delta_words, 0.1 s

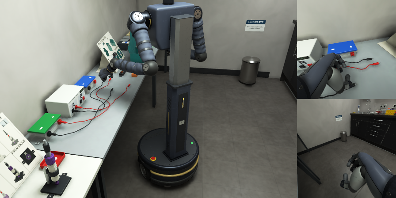R 194 781 2156, -22 79 57, 93 -1 37, 13, tips 17 27 106, 17 67 107, 6 43 74, -10 40 66, -22 39 59. L -323 776 1673, 8 86 51, 100 -5 -8, 12, tips 17 -27 107, 18 -66 108, 7 -43 74, -10 -40 66, -21 -39 59. Base. Camera 885, -1 50 87, 100 2 0

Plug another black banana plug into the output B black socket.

R right 0 close 1t500499500i500500500m500500500r500500500l500500500 L right 25 down 41 near 7 tipnear 2 cw 3 tipleft 2 close 1t500500500i500500499r500500501l500500500 B500500500
